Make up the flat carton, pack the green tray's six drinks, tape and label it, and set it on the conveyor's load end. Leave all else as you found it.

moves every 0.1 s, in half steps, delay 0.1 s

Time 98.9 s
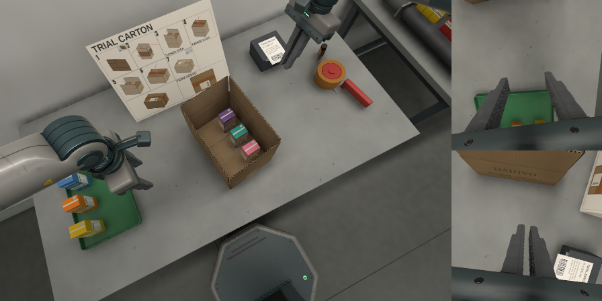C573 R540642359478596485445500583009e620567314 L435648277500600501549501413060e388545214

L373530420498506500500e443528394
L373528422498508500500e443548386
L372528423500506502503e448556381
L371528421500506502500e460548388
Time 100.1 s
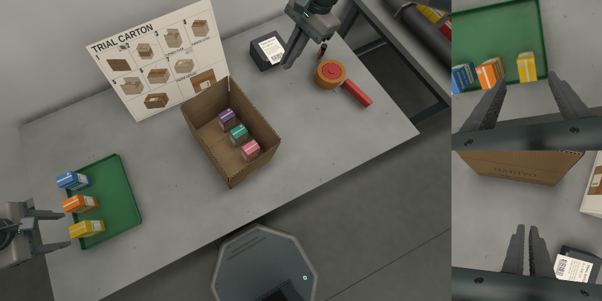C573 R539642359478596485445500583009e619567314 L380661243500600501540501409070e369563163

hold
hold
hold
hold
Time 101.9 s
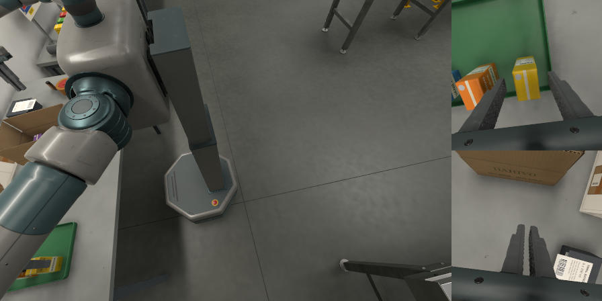C562 R247653419509596475406500466009e310578486 L322690237501600500599499517070e391581208

L503498501
L503500501500500500500
L503500501
hold
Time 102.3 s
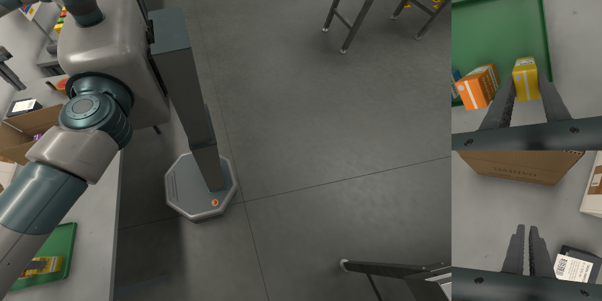C562 R247652420509596475406500466009e310578486 L322690237500600500599500517038e391581208

hold
Re494502492 L500448504e500474500
L494402514e506454499
L476376546500498500500
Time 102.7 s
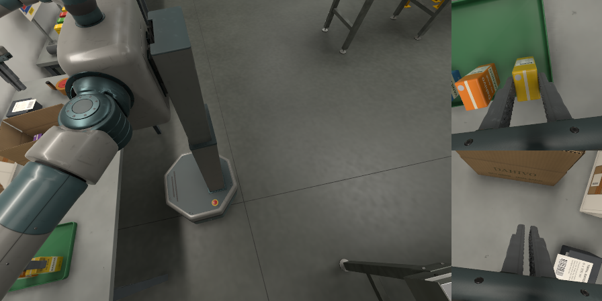C562 R247652419509596475406500466009e310578486 L322689237501600500599499517038e392581208

L464388579500496500500
L449406604500494500500
L441420615500494500500e407456547
L439428618500492500500
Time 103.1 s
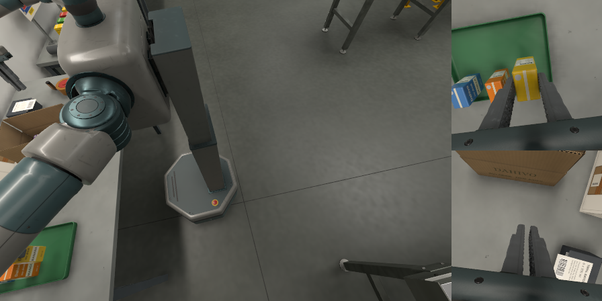C562 R247652419509596475406500466009e310578486 L316669248500600500598500519038e387572211

L439428620500492500500
L439428620500492500500
L442428621501494502500
L439430620501494502500e409460577
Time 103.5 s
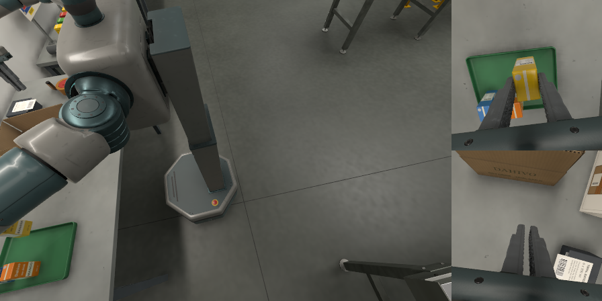C562 R247652420509596475406500466009e310578486 L305657268501600499597500524038e370564220

L439430620501494502500e411458585
L439430620500492500500e415458590
L441432619500492500500e418466595
L442432621501494502500e424466599
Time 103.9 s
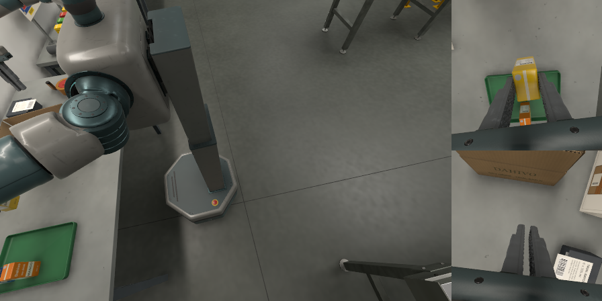C562 R247652420509596475406500466009e310578486 L293645290501600500596500528038e355557234

L441436624501494502500e426470607
L442444625501494502500e429476612
L444454629e431484620
L446466633
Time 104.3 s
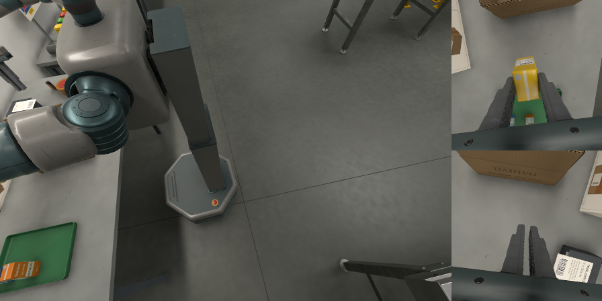C562 R247652420509596475406500466009e310578486 L282634311501600500595499532038e342551252

L450478637501498502500
L453490638
L455504637
L461536618
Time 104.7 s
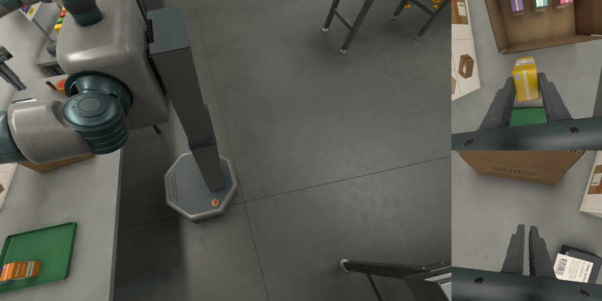C562 R247653420509596475406500466009e310578486 L272630335501600500594499533038e331550274

L471572593
L485610555
L495632521e477580534
L500644500
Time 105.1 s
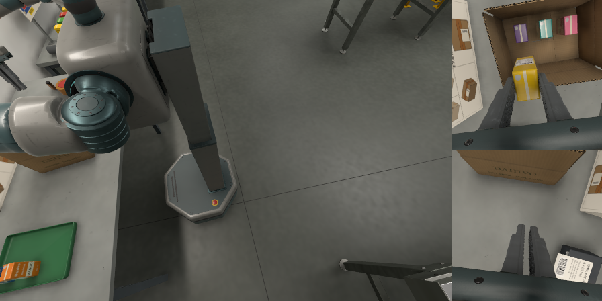C562 R247653420509596475406500466009e310578486 L266640354501600500594499533038e324559292

L502648495
L504650496
L505646497
L504630498
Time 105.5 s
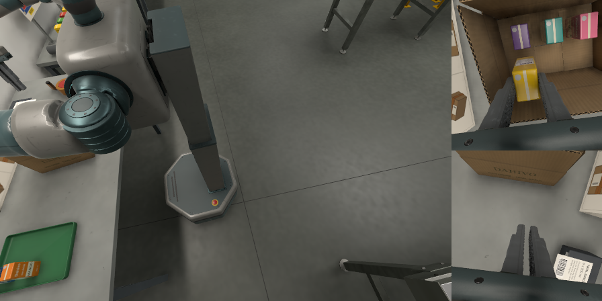C562 R247652420509596475406500466009e310578486 L266667354500600500594500533038e321574294

L504606498
L503570496
L504540496
hold
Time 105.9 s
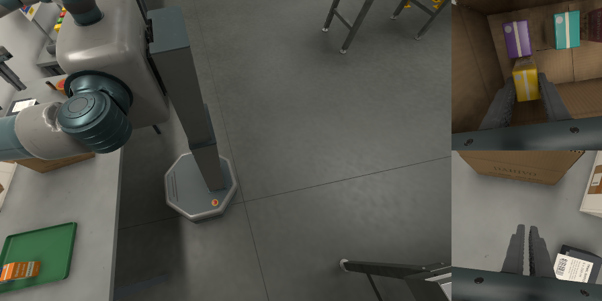C562 R247653420509596475406500466009e310578486 L266687354500600500594500533038e321587297

L504504498500500500516
hold
L504500498
hold
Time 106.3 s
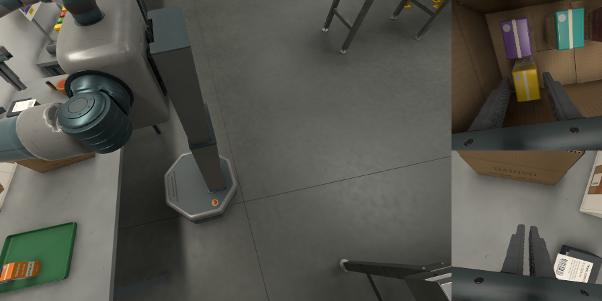C562 R247652420509596475406500466009e310578486 L266689354500600500594500533054e321589297

L504498498
hold
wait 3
L504498496
hold
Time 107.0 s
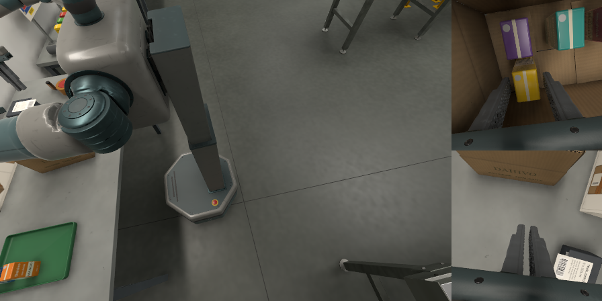C562 R247652420509596475406500466009e310578486 L266689354500600500594500533054e321589297

hold
hold
hold
L502444499
L502390499
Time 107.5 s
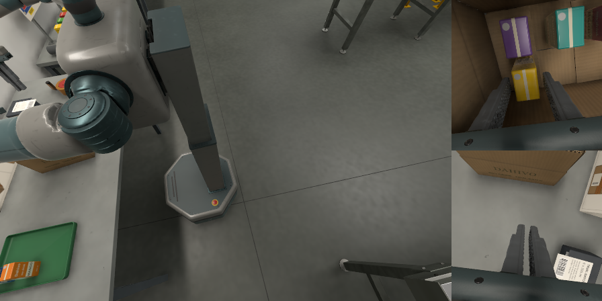C562 R247652420509596475406500466009e310578486 L266689353500600500594500533054e321589297

L502350499e502406486
L507344496e506402486
L511348486
L515362463
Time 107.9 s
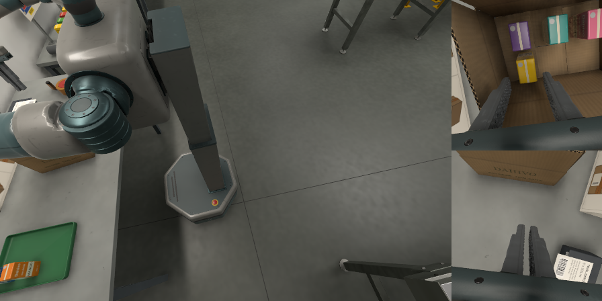C562 R247653420509596475406500466009e310578486 L266668353500600500594500533054e321574293

L528410423
L541456385
L548496359
L548512351500502500503
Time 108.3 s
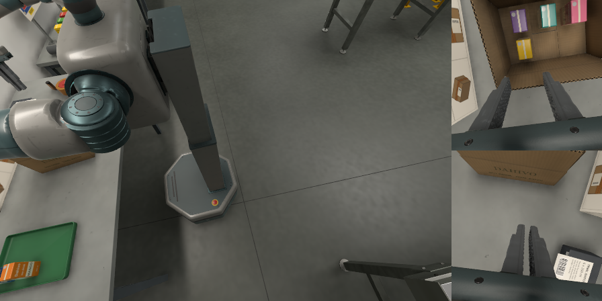C562 R247653420509596475406500466009e310578486 L270650343500600500594500533054e326562280

L548522351e552502380
L544524352499504498500e554506390
L544528352499504498500e559512394
L544530352499504498504e564520396
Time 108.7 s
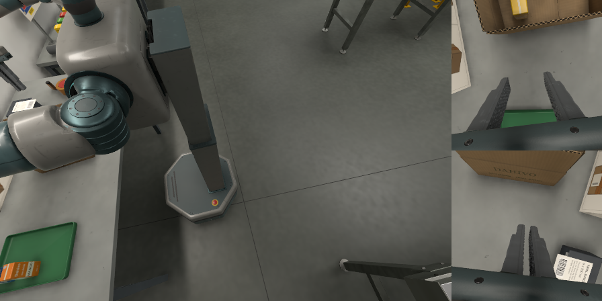C562 R247652420509596475406500466009e310578486 L278653317499600500595501532057e335561258

L543530351499504498500e569520401
L542530351500504500500
L542530351500506500500
L542530351500506500504
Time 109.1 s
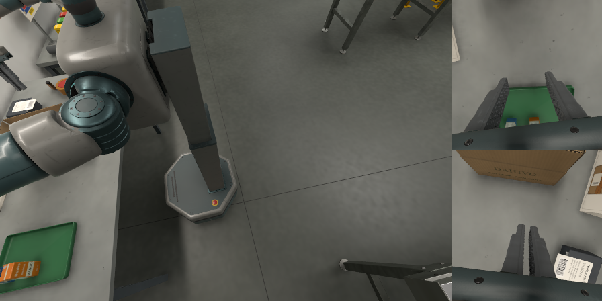C562 R247652420509596475406500466009e310578486 L285659291500600500596500529061e348564239

L542530351e575526426
L542528351499504498500e571520437
L543530353499504498500
L543528353498504501504
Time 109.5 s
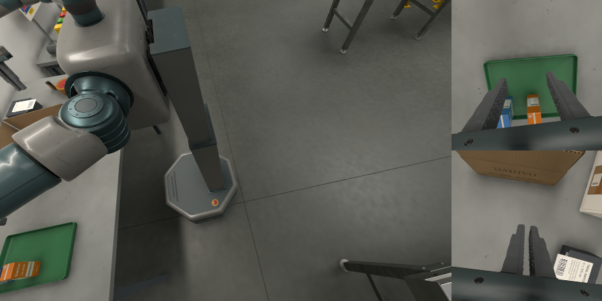C562 R247652420509596475406500466009e310578486 L292665265500600500596500526065e362568225

L542530351498504501500
L540528361498504501500
L529520402
L516508452
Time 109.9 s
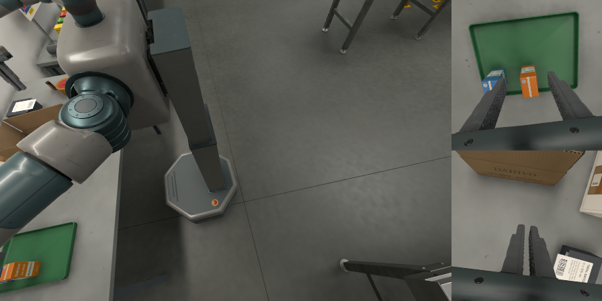C562 R247652420509596475406500466009e310578486 L299670239500600500597500524069e376573215

hold
hold
hold
hold
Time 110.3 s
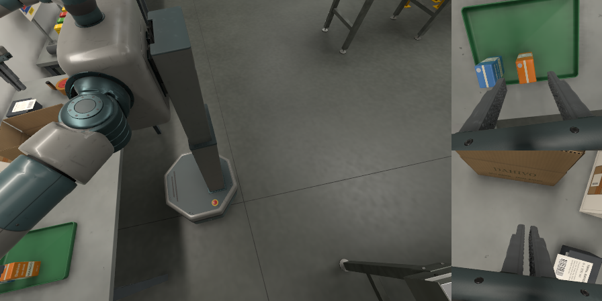C562 R247652420509596475406500466009e310578486 L301671233500600500597500523069e379574214

hold
L502536499e482512509
L500574500502498499500
L500600500
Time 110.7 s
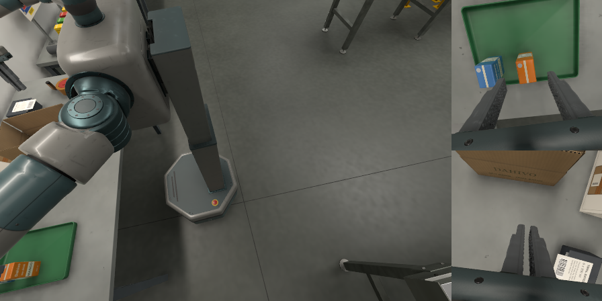C562 R247652419509596475406500466009e310578486 L301672233500600500597500523069e379574214

L500596500500498500500
L502566499
hold
hold
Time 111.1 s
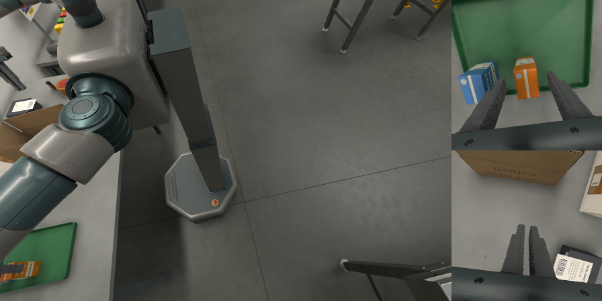C562 R247653419509596475406500466009e310578486 L301689233501600500597499525069e375582216

L503498501500500500464
hold
hold
L501498502
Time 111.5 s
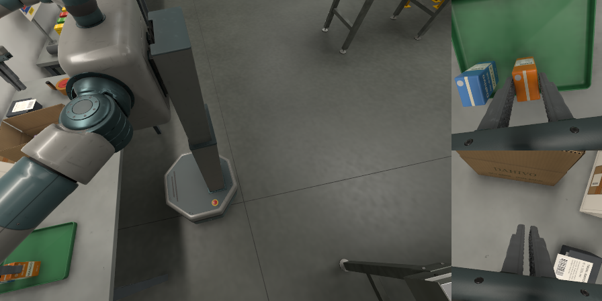C562 R247652420509596475406500466009e310578486 L301690233501600500597499525038e374582216

hold
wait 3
L499498503
hold
hold
